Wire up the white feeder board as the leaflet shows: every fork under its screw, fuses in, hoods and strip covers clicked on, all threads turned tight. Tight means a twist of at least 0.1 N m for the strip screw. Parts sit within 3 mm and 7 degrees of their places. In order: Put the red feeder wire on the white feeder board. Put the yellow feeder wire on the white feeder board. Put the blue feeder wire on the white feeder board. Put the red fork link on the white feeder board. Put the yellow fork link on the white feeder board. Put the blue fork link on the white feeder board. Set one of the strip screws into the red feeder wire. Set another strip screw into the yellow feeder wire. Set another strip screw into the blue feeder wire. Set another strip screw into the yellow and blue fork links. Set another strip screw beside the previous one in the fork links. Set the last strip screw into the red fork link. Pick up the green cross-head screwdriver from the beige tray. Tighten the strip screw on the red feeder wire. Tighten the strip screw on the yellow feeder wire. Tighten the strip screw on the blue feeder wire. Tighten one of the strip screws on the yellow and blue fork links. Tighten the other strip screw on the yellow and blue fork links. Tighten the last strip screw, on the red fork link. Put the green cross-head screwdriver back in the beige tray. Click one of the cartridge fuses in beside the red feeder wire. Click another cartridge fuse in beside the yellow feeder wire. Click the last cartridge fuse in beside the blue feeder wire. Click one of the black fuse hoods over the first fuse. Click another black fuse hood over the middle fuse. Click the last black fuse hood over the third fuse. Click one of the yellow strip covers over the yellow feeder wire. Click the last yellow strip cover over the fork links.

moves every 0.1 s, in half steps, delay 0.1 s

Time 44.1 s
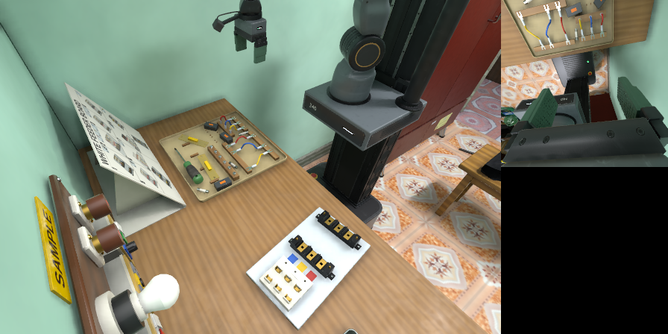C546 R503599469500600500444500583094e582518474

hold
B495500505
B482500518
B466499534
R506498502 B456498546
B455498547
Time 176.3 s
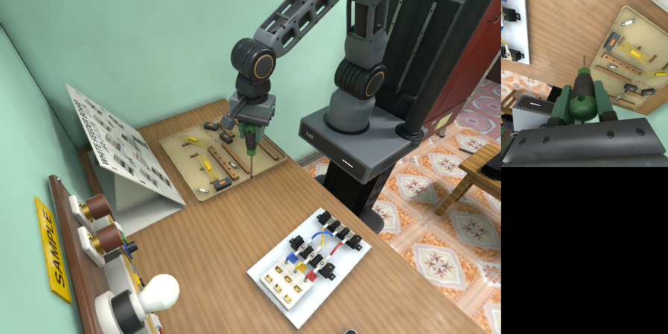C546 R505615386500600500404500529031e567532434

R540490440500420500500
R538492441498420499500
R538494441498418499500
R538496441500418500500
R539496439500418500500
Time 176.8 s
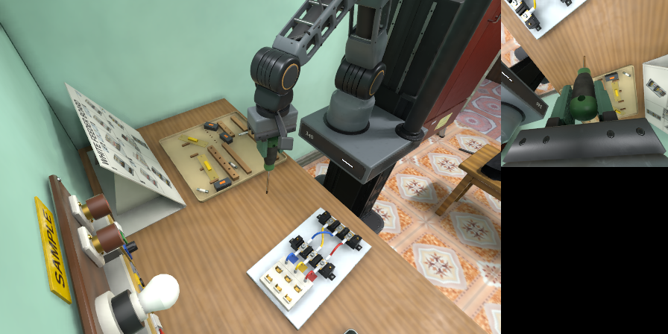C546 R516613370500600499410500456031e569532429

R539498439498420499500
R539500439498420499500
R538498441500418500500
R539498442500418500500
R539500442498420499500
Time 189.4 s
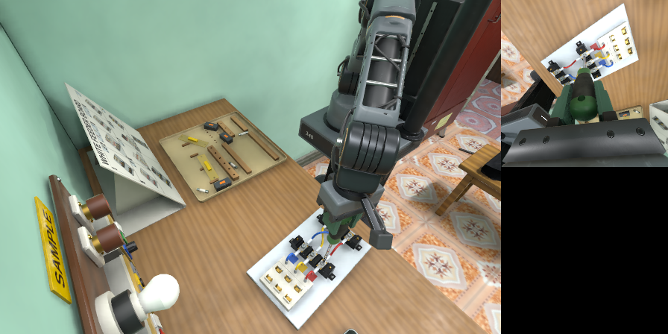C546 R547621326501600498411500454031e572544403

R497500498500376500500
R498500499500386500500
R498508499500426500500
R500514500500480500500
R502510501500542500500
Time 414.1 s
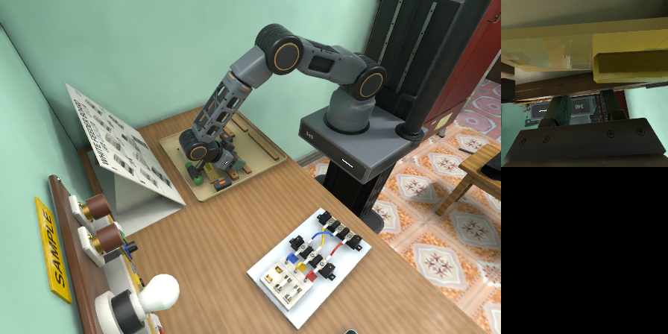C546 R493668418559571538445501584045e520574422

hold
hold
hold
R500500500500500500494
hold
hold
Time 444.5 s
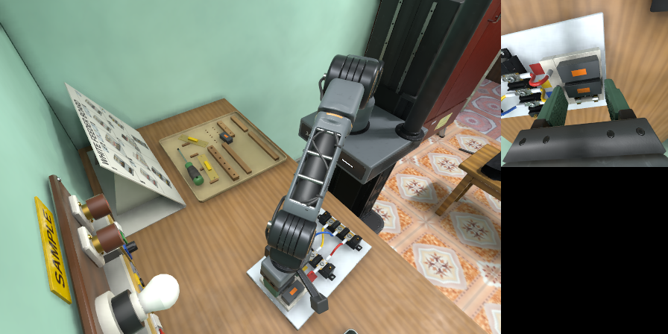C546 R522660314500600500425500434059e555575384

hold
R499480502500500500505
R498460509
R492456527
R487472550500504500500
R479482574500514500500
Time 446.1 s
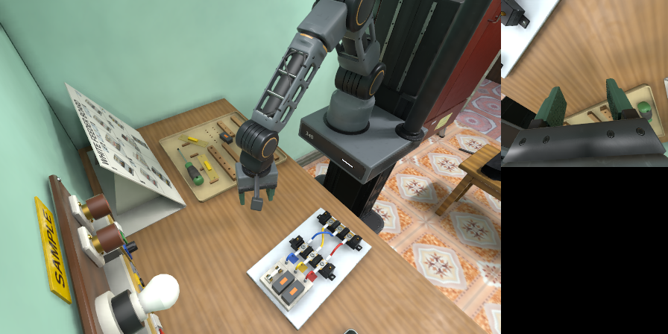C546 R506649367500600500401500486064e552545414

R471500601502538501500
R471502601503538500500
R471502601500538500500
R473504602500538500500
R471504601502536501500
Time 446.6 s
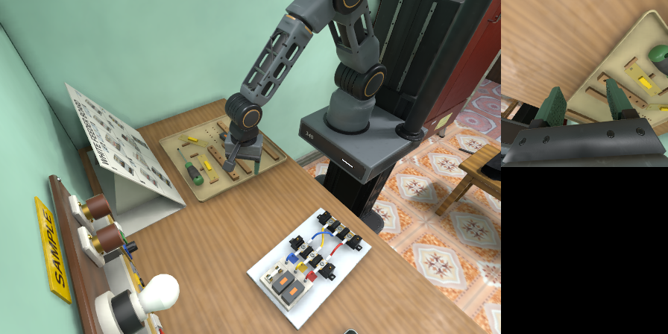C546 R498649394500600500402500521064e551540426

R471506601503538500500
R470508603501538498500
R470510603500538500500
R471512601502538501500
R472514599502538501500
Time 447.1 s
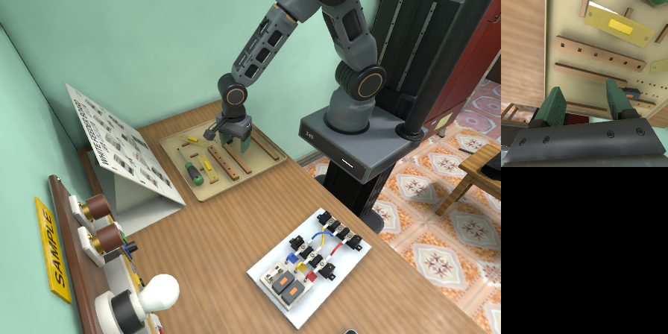C546 R490651420500600499415501553064e547540437

R471518598502536501500
R470524595500528500500
R473528588500518500500
R481534561
R489534534503502500500
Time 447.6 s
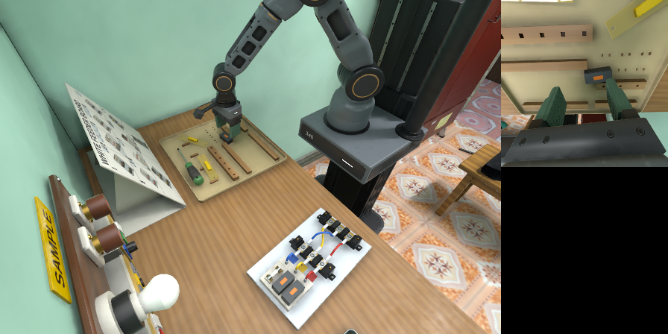C546 R483656446500600499433501575064e540543448

R495522514
hold
hold
hold
R500516497
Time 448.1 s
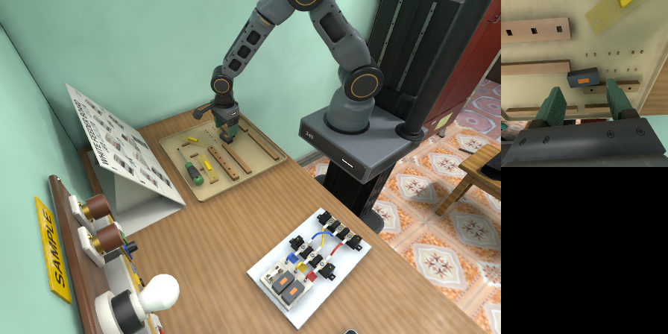C546 R482661450500600500434500575064e537546450

R501532498499500502500
R501536498
R500530500
R498518499
R500508500
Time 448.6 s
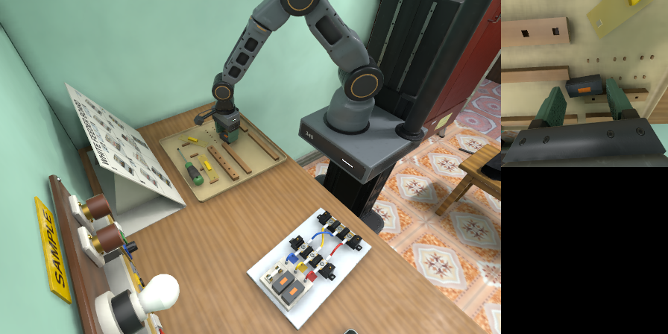C546 R482667450500600500434500575064e533549450

hold
R500498500500500500460
R500500500500500500460
R500500500500500500460
hold
hold
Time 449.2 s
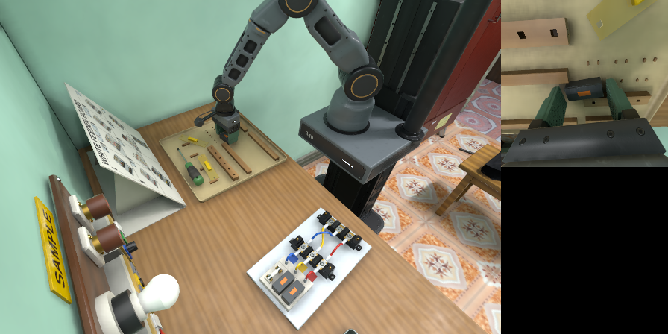C546 R482668450500600500434500575064e532550450

R500500500500500500460
R500500500500500500490
R500500500500500500490
R500500500500500500490
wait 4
R501474498
R502448491
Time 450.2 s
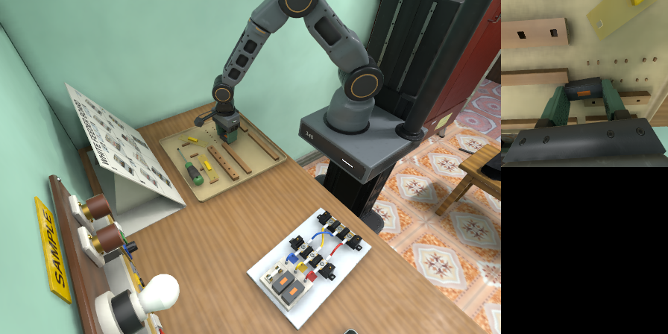C546 R482668450500600500434500575052e532550450

R509436469500496500500
R515438441501490498500
R521448420501478498500
R524456405500468500500
R526466399498462499500
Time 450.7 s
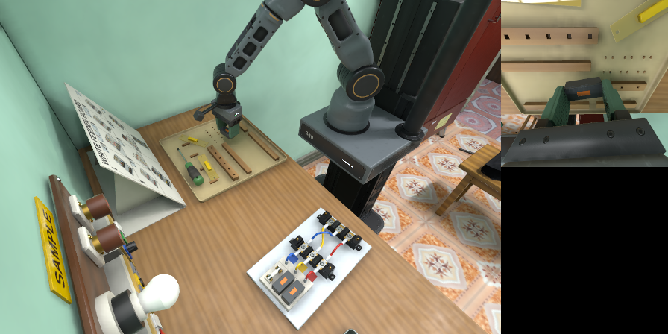C546 R485654439500600501428499570052e543542444

R527472395498458499500
R525478394498458499500
R525482394498458499500
R527488392500458500500
R527490392500458500500
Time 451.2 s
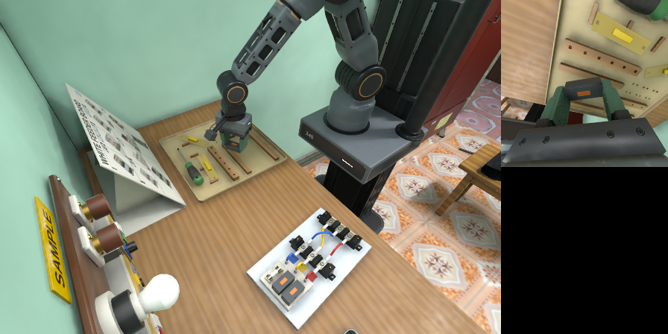C546 R492646412500600500408500539052e550539434

R527492392498460499500
R527496392498460499500
R527498392498458499500
R527500392497458500500
R527502392498458499500
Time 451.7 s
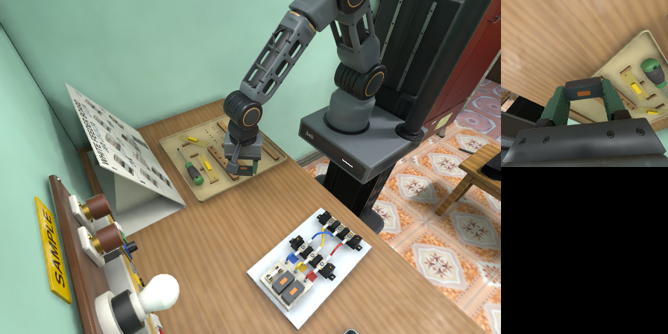C546 R500644384500600501400500503052e552541423

R527502392500460500500
R527504392500460500500
R527506392497460500500
R527508392497458500500
R525510394500460500500
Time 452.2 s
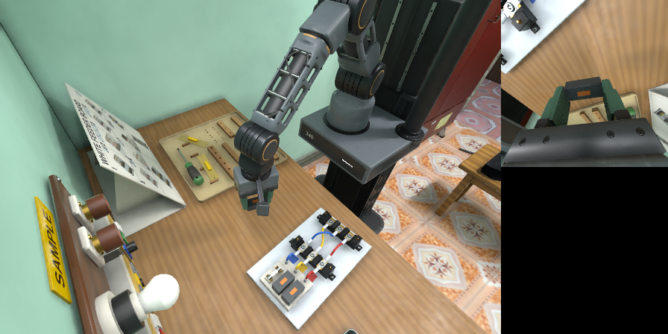C546 R507645355500600500406500466052e553548409

R525514394500460500500
R525516394498462499500
R525518401498470499500
R521522413497482500500
R514530442
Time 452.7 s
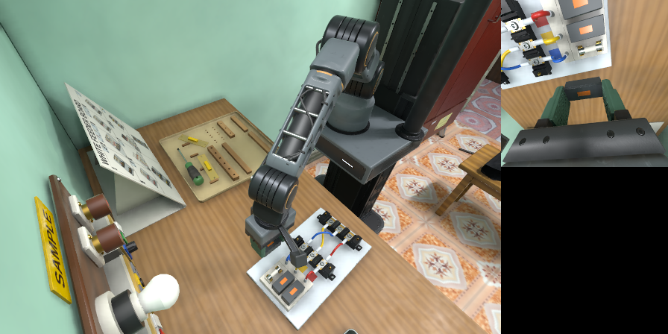C546 R515649328501600501423501436052e553562393

R506534472
R500524490500500500500
hold
R500500500
hold
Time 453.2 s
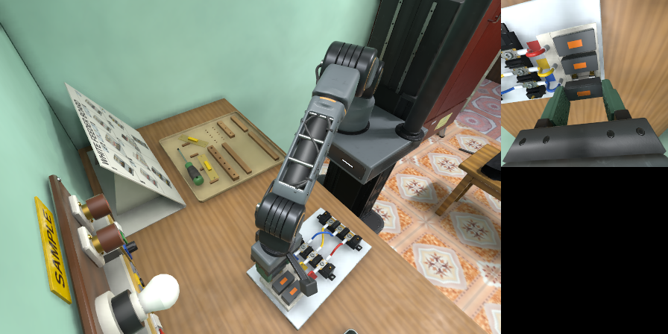C546 R517655319500600500425501433052e553570387

hold
hold
R499514502
R498528503498502499500
R499532502
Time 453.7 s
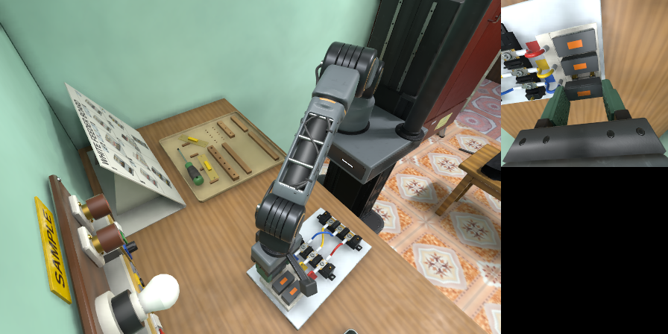C546 R517656320500600500425500434052e553570387

R499528502
R500524500
R499524502
R499522502
R500528500
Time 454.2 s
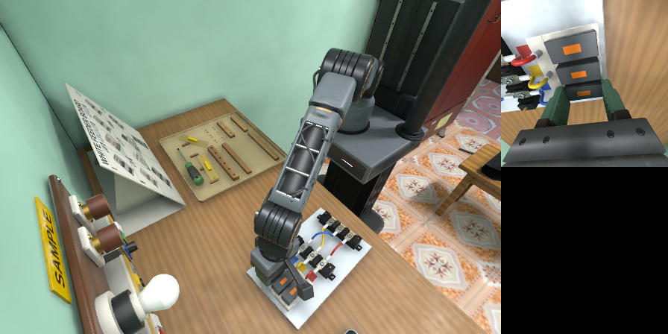C546 R517662320501600499425500434052e552573386

R500530500
hold
hold
R499512502
R499498502
R499494502
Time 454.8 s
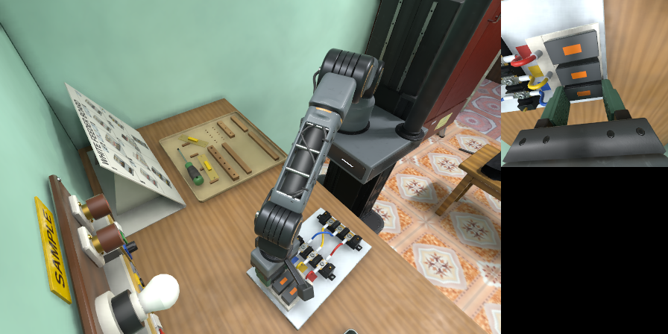C546 R517662320501600499425500434052e552573386

hold
hold
R499494502500500500510
R499494502500500500507
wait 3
R500496500
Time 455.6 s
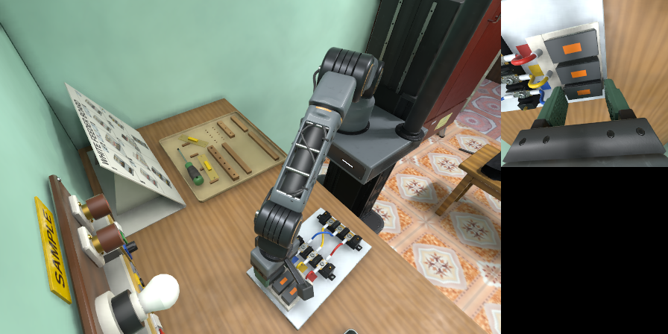C546 R516661320501600499425500434059e552572386

hold
hold
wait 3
R499476502500500500465
R497454508
R487452528
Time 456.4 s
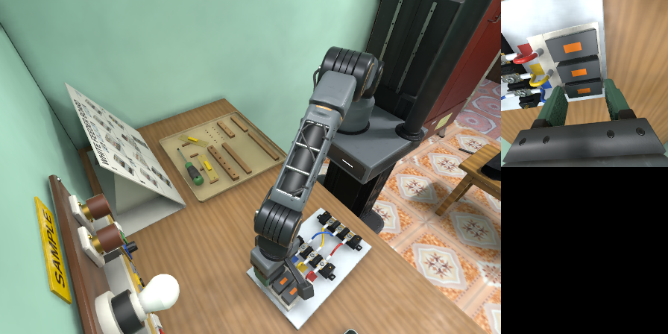C546 R516659320501600500425500434059e553571387

R475466549502500501500
R462476574502502501500
R453478592503506502500
R448482601503508502500
R448488601503506502500
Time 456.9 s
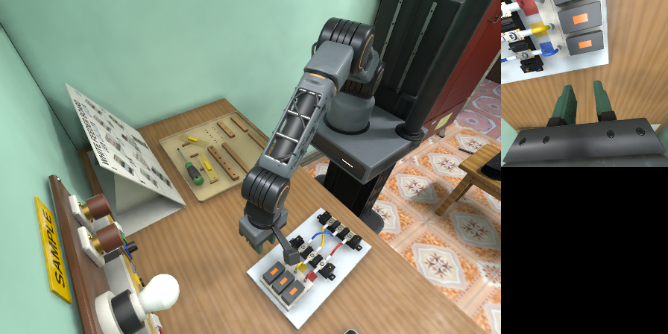C546 R509650334499600500424500436025e551560396

R448492601503506502500
R448494601505506504500
R448496601506508502500
R449500600504508501500
R448502601503506502500
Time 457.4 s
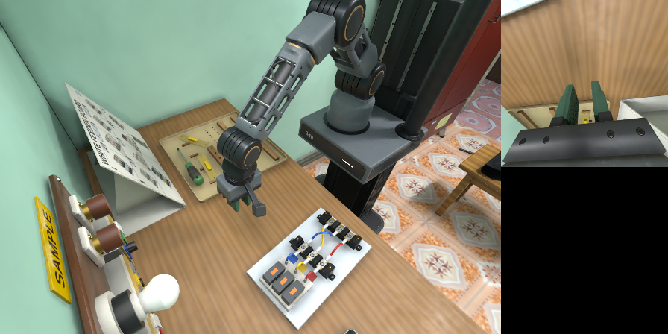C546 R495648361497600503420500440024e547551409

R448506601505506504500
R448508601505506504500
R449514600503506502500
R451518598503508502500
R451524598505508504500
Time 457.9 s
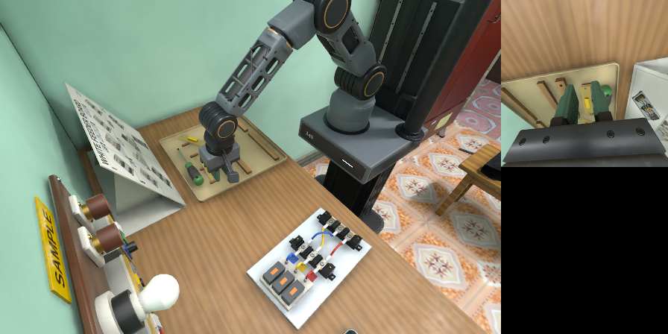C546 R481650388495600506416499445024e541549420

R451534594
R456544585503504502500
R468548561
R482546534
R493528512
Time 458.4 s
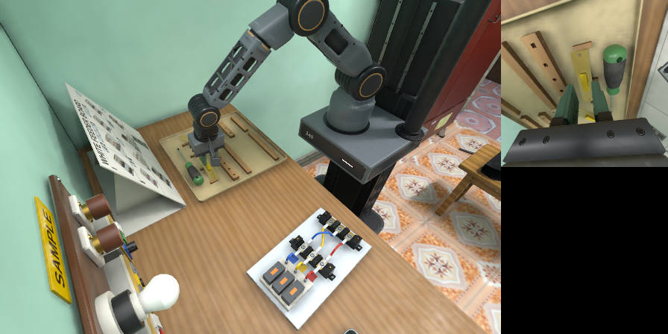C546 R469659410494599509414499449024e532554428

R498510503
hold
hold
hold
hold
R500512500501500496500
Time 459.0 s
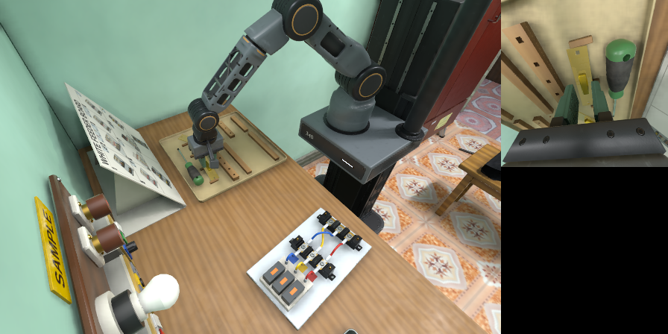C546 R468663412494599509414499449024e530556429

R500524500502502494500
R499530502
R499524502501500498500
R499514502
hold
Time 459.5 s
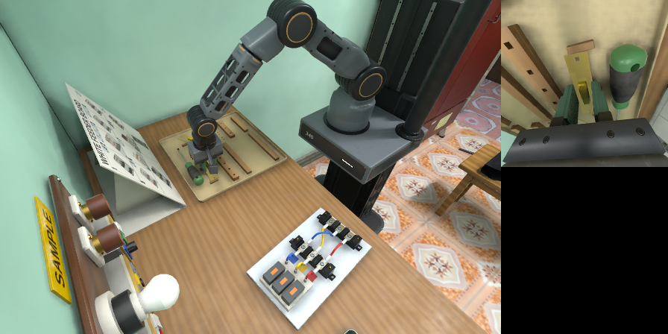C546 R468669412497599510414502450024e527560428

hold
R502500501500500500477
hold
R500500500
hold
hold
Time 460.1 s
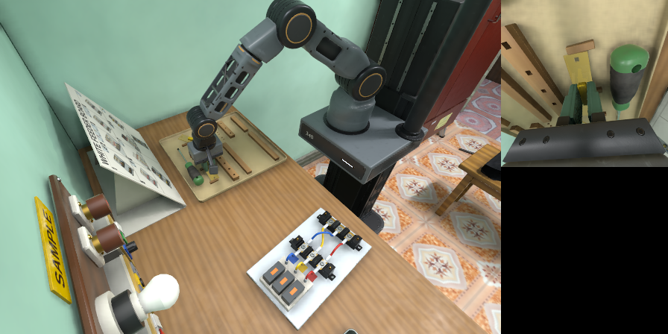C546 R468669412497599510414502450012e527560428

hold
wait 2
R500476497
R503450492
R515436481
R529440469
